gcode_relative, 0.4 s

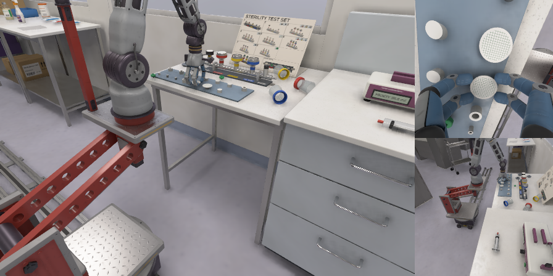R 645 -43 877, -1 0 -100, -96 -26 1, 34, tips 19 -25 131, 18 25 131, -18 25 131, -18 -26 131. Base. Camera -240 -769 1316, 67 50 -55, 60 -80 0

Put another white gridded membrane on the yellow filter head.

G91 G1 X0.0 Y0.0 Z0.0 A0.0 B0.0 C0.0 S28.5
M100 (thumb) 0.0 -1.4 0.1
M100 (index) 0.0 -1.8 0.0
M100 (middle) 0.0 -1.3 0.0
M100 (ring) 0.0 1.3 0.1
